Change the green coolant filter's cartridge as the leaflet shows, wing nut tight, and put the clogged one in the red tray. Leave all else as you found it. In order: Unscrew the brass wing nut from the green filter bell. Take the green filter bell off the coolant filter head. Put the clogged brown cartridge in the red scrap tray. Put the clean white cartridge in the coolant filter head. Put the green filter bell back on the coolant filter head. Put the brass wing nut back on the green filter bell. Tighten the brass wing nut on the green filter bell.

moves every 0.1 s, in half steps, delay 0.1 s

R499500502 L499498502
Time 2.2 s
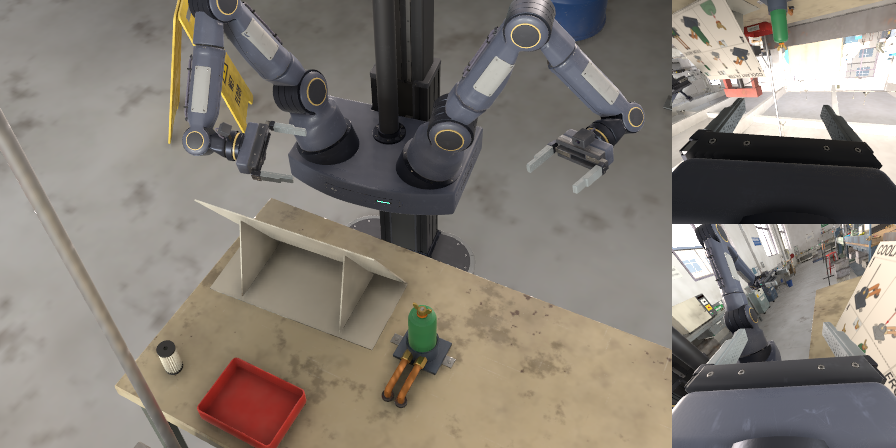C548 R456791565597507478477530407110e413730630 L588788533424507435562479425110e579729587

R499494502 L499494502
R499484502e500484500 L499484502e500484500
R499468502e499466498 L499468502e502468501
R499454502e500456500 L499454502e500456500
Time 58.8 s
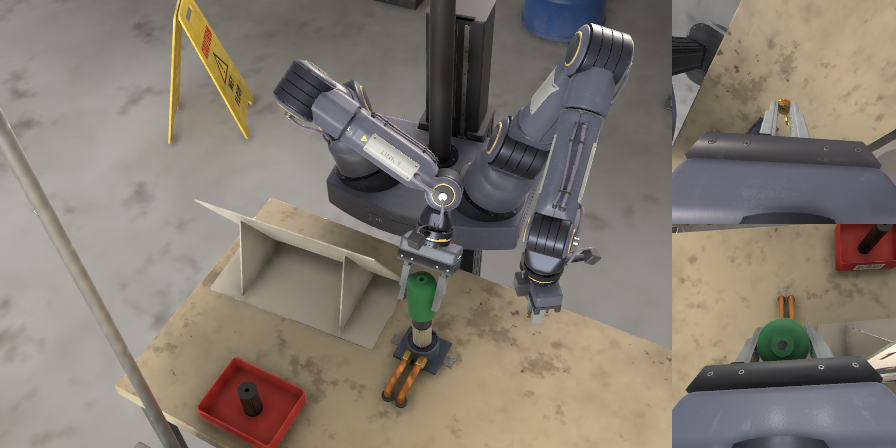C548 R515805469476585453411500545058e468717530 L569807462500600500509500400015e594701519

R499568504e509532467
R499568504
R499560504
R499550504
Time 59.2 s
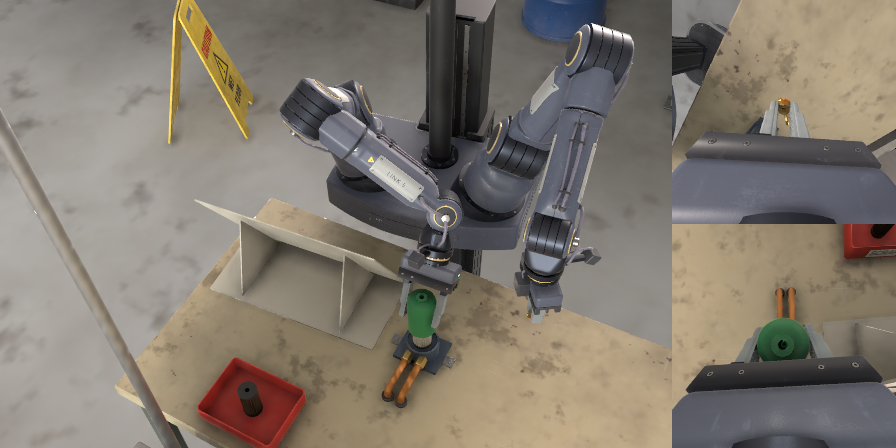C548 R515819469476585453411500546058e470723523 L569807462500600500509500400015e594701519

R499540504
R499530504
R499524502
R499520502
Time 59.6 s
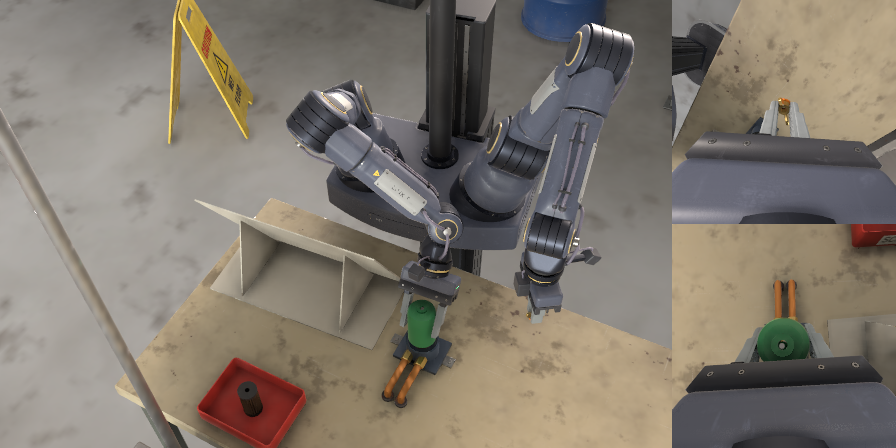C548 R515827469476585453411500545058e473727519 L569807462500600500509500400015e594701519

R499518502
R499516504500500500529
R499510504
hold
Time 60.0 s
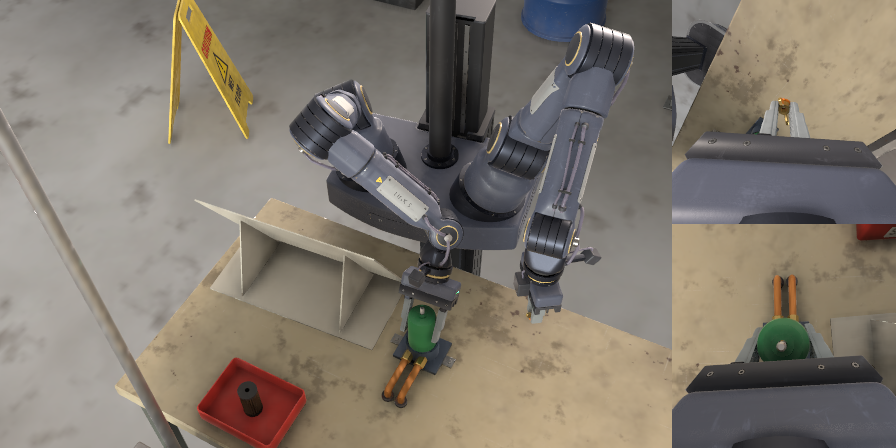C548 R515832469476585453411500545058e474729518 L569807462500600500509500400015e594701519

R499502502
hold
hold
hold
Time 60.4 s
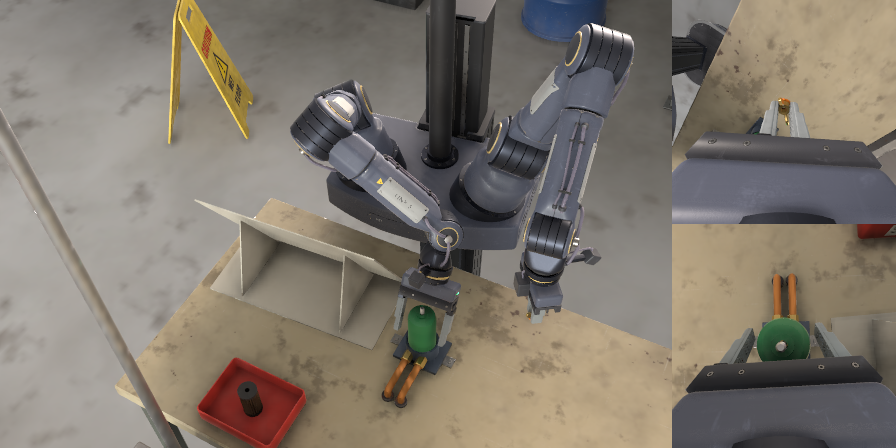C548 R515832469476585453411500546087e475730517 L569807462500600500509500400015e594701519

hold
R503480511
R509462521
R515440534e493466525
R518424540e492458535
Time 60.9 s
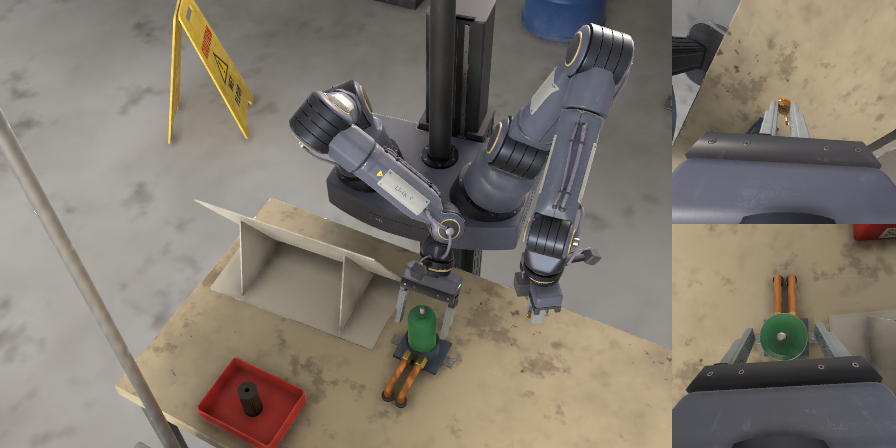C548 R516827472476585453411500545087e474727519 L569807462500600500509500400015e594701519

R520406541e489450545
R517400536e488450549 L497498503
R511394528e483454551 L482498505
R502392523499500502503e478456554 L464498510
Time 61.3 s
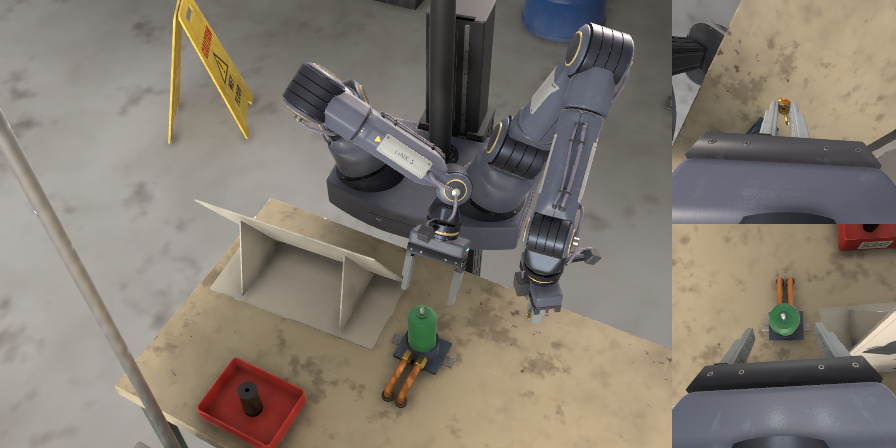C548 R520808480476585453411500545087e472717528 L569807462500600500509500400015e594701519

R481394522e467458559 L444496515
R457406525498502501508 L428496519
R430426528496504501500 L413496521e481504478
R411450529495504503513 L406498523
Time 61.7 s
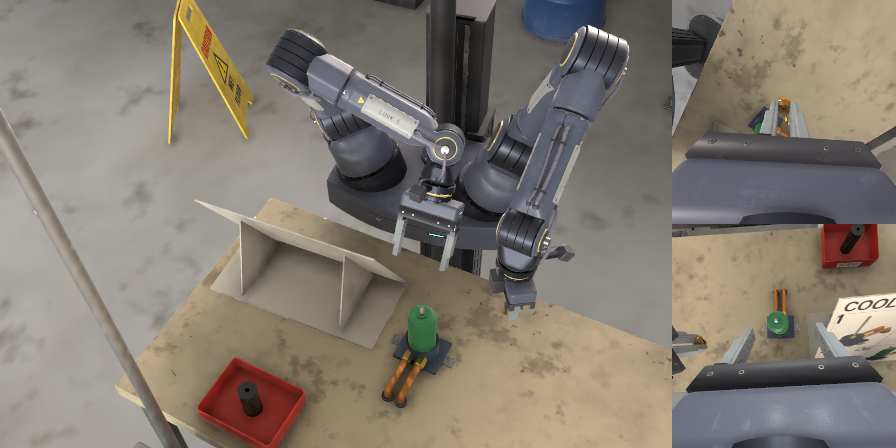C548 R515787484475584452411500546092e465708541 L556806465500600500509500400015e592701517

R398464529495504503500 L402498524
R394470530495504503505 L399498525
R391472531495504505500 L400498523
R396472529495504505504 L406500523
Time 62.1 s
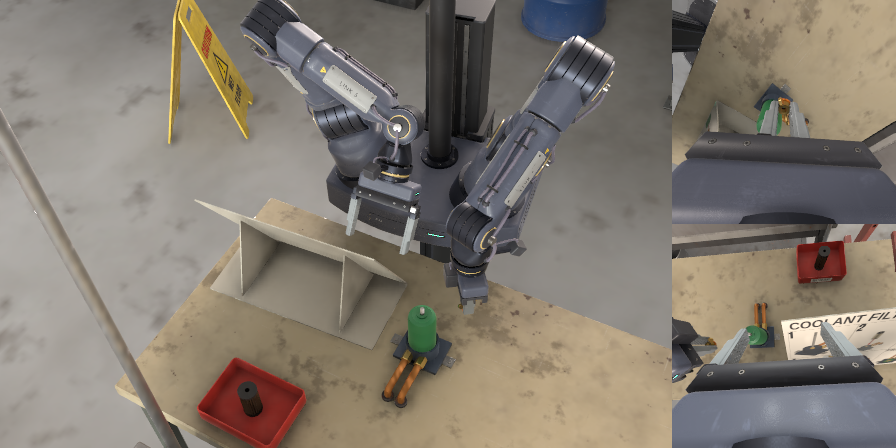C548 R493779490473582449412500548105e453702561 L536806469500600500509500400015e585702512

R405474527495506503500 L415502521
R416478524497504503500 L428504519
R436482519497504503500 L451512511
R456488515 L475520507
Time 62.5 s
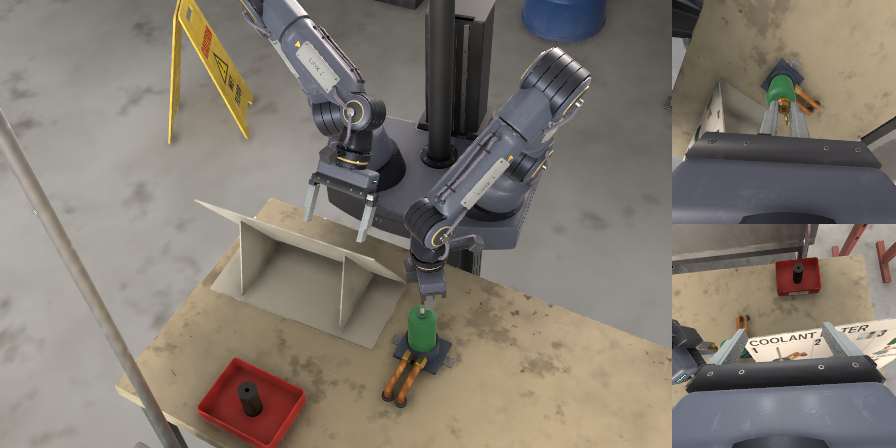C548 R474775495469580448414500551109e450699582 L519807473500600500509500400015e574703507

R479492507 L493514502
hold
hold
R501500502 L501500502
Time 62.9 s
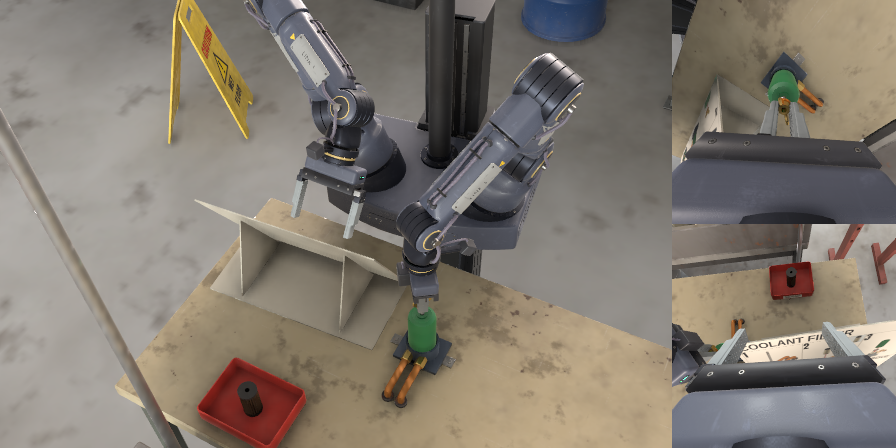C548 R470773496468579448414500551109e451698589 L517810473500600500509500400015e571704505

hold
L501506502
L501512502
L501516502
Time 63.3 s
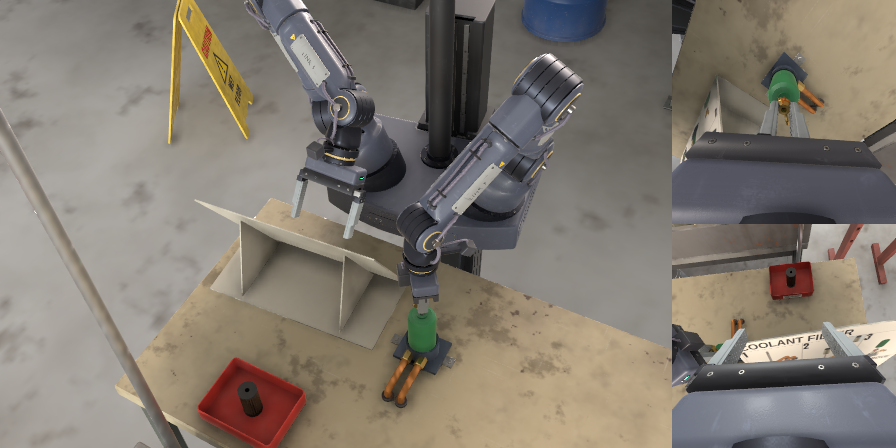C548 R470774496468579448414500551109e451698589 L517811473500600500509500400015e571704504

L500516500
L500516500e498508487
L502514501500504500500
L501508502500530500500
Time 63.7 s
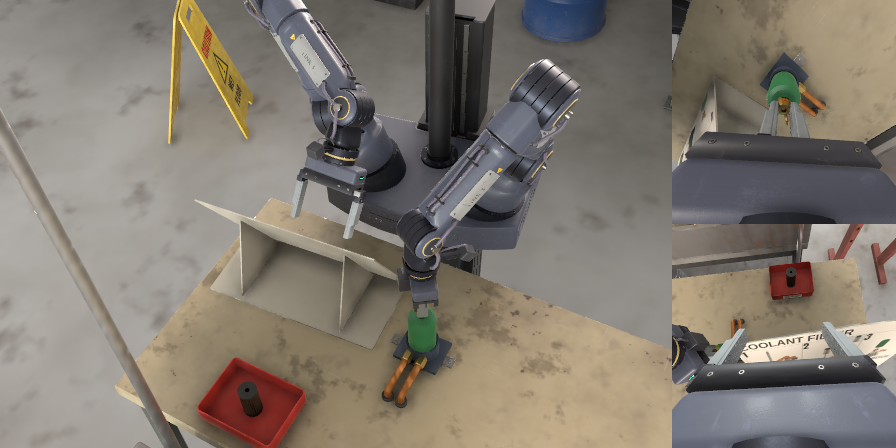C548 R470774496468579448414500551109e451698589 L517814473500600501508501400015e570706503

L500504500498560501500
L500504500498584499500
L500504500500594500500
L500504500500598500500
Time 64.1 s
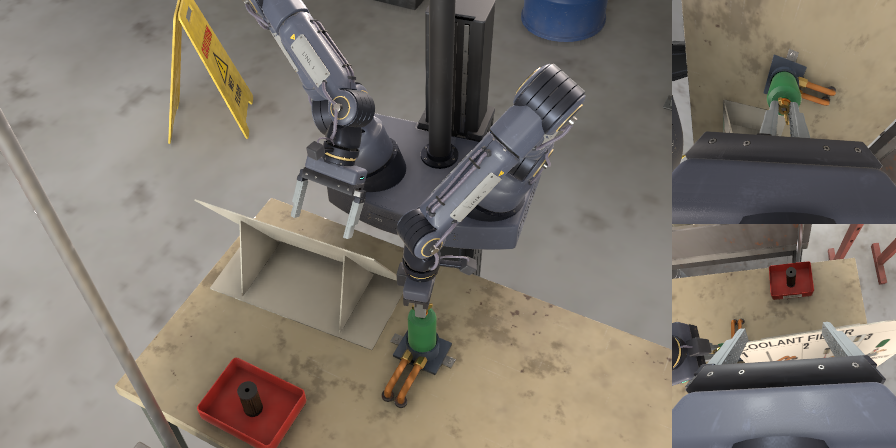C548 R470774496468579448414500551109e451698589 L517815473500600500464500407015e571707501

L500504500500596500500e519516478
L500504500500598500500
L500504500499598502500
L500504500499598502500
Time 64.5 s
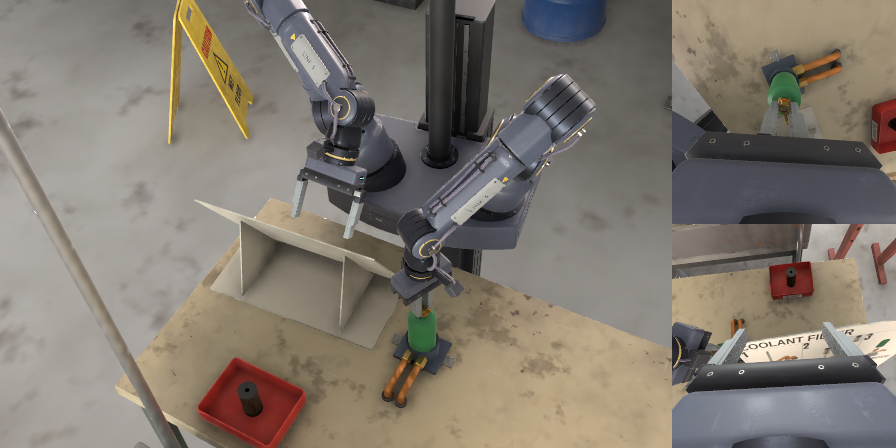C548 R470774496468579448414500551109e451698589 L517815473500600500413500451015e575710497

L500504500500598500500
L498504499500598500500
L498504499500596500500e517520478
L498504499499586502500
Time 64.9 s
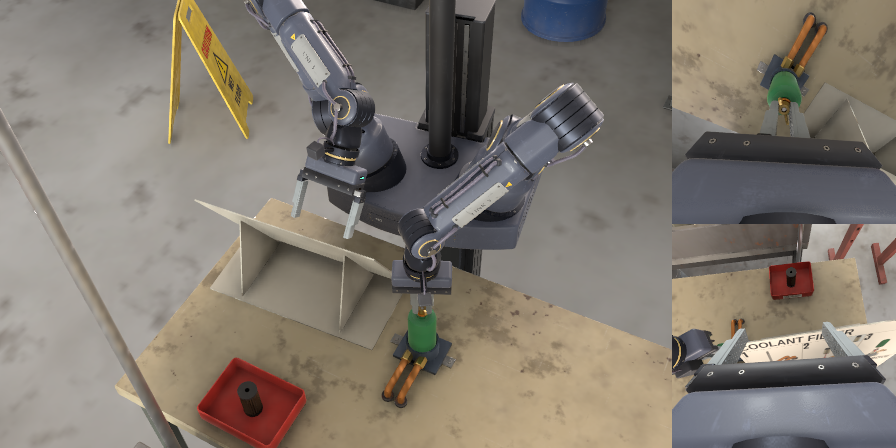C548 R470774496468579448414500551109e451698589 L517815473500600500402500519015e578712494

L498504499499568502500
L498504499498542501500
hold
hold
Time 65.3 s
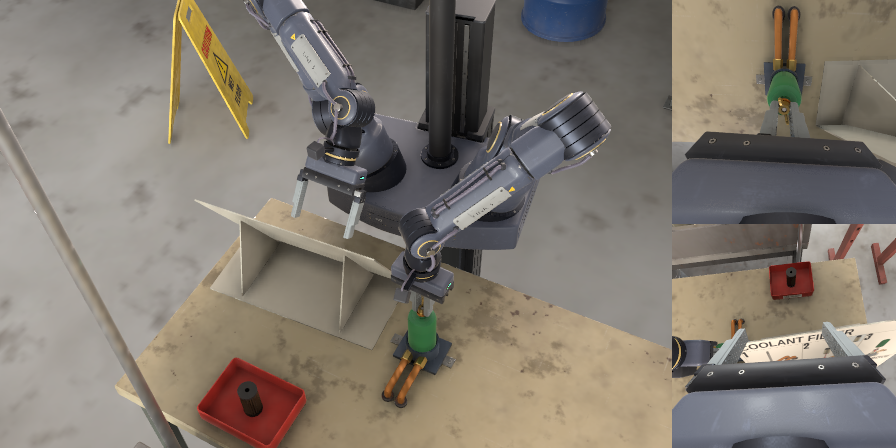C548 R470774496468579448414500551109e451698589 L517815473500600500417500555015e581714492

L498504499500500500537
hold
hold
hold
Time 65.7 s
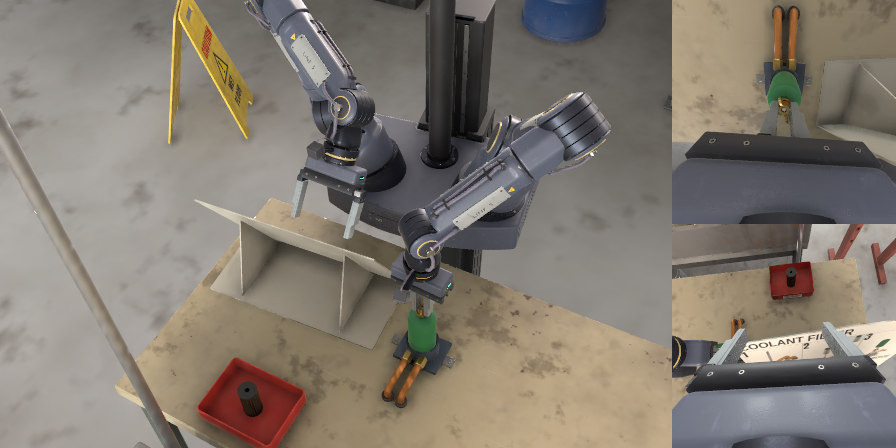C548 R470774496468579448414500551109e451698589 L517815473500600500417500555015e581715491

hold
hold
hold
hold
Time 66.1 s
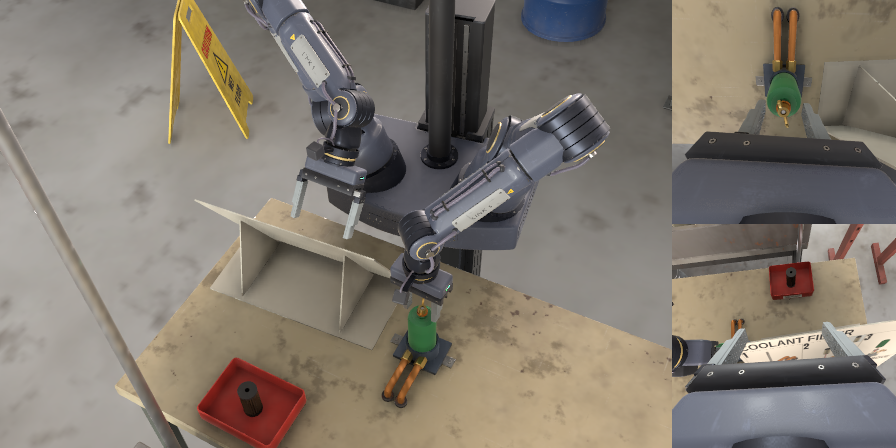C548 R470774496468579448414500552109e451699589 L517815473500600500417500556052e580715491

L502498501
L510496501
L522492502
L537494510
L544496515
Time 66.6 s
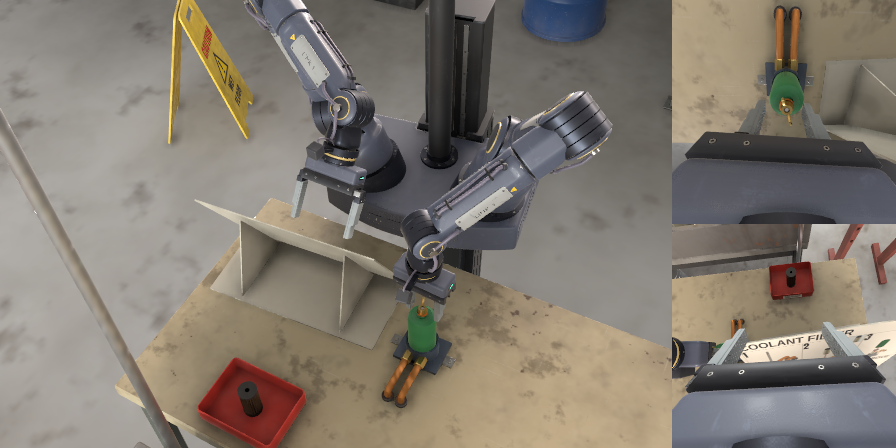C548 R470774496468579448414500551109e451698589 L519815473500600500417500555052e582714492

L545498504
L539500486
L526500468
L513500456
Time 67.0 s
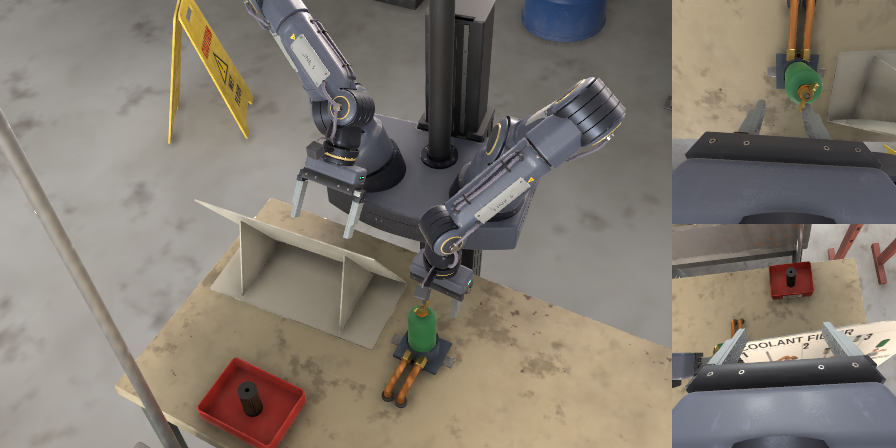C548 R470774496468579448414500551109e451698589 L527814473500600500417500556053e588712497

L489500451
L471500456
L458498473e474522468
L454498495
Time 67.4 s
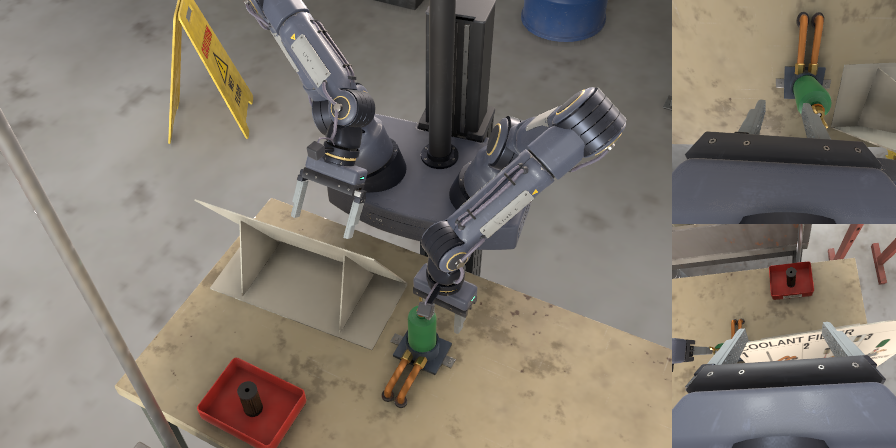C548 R470774496468579448414500551109e451698589 L526815464500600500417500556052e586715492

L460498518
L471498535
L488498549
L507500554
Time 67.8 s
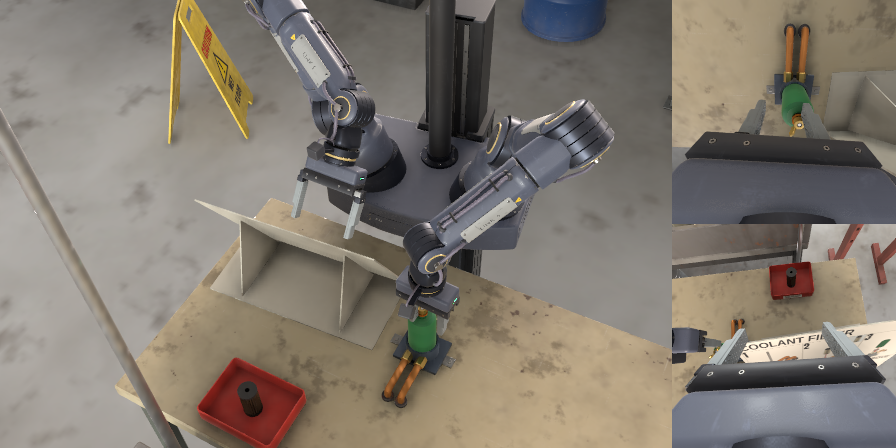C548 R470774496468579448414500551109e451698589 L519815466501600500417500556052e582716489

L529500546
L542500535
L547498511
L543498489
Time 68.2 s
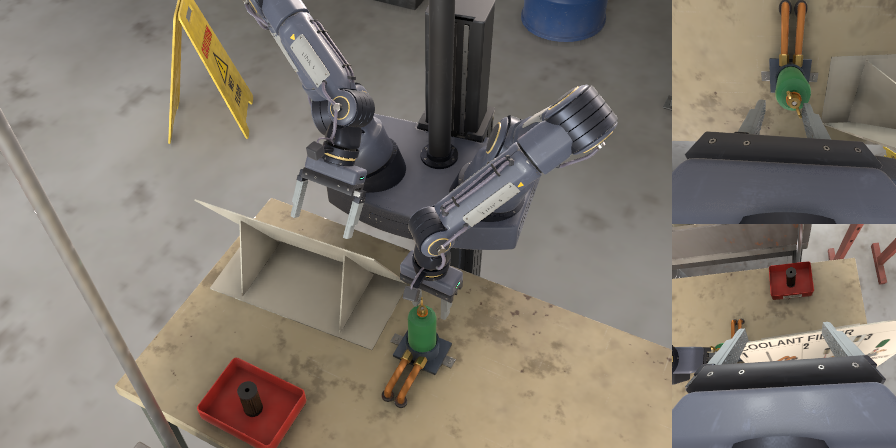C548 R470774496468579448414500551109e451698589 L523815475500600500417500555052e585712495

L530500469
L515500456
L493500452
L473500455
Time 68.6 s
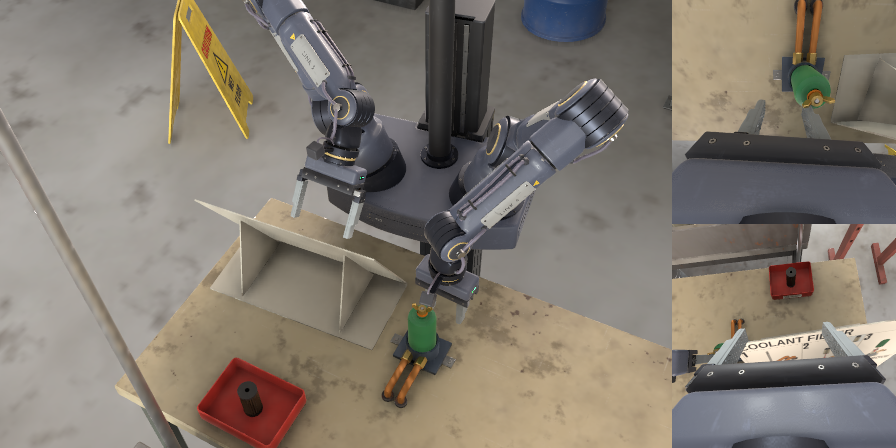C548 R470774496468579448414500551109e451698589 L529815470500600500417500556053e588712495

L459500470e476524468
L453498489
L458498515
L468498532
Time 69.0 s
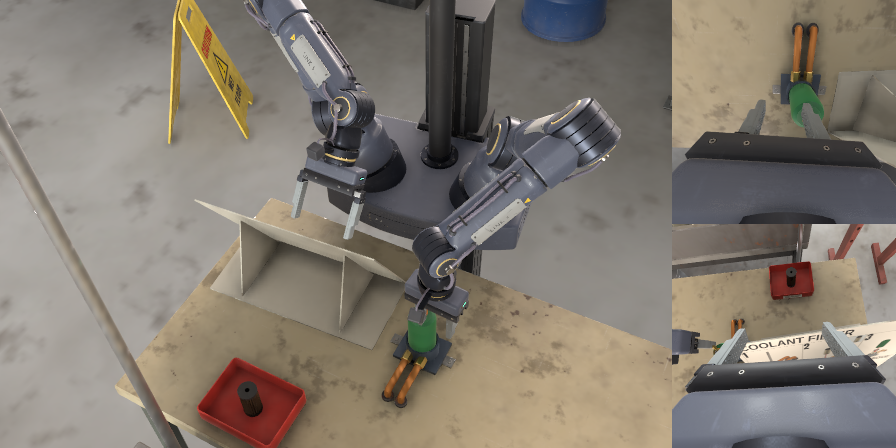C548 R470774496468579448414500551109e451698589 L522815463500600501417500556052e584717489

L486498548
L506498552
L526500549
L539500538
